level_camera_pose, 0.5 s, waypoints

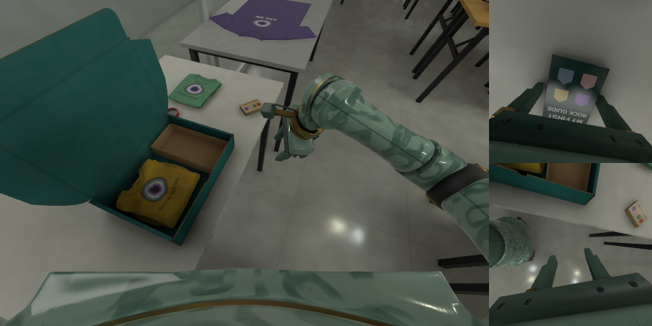R 96 407 312, -24 94 25, 0 -26 96, 52. L -567 551 307, -1 100 0, -31 0 -95, 100. Base. Head 0 57. Camera 565, 0 84 54, 100 0 0
R524602328476594525500474596052 L358638327499600500469500405100 B500500500 E500500

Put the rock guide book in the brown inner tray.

L358638327499600501469501405090 E500499
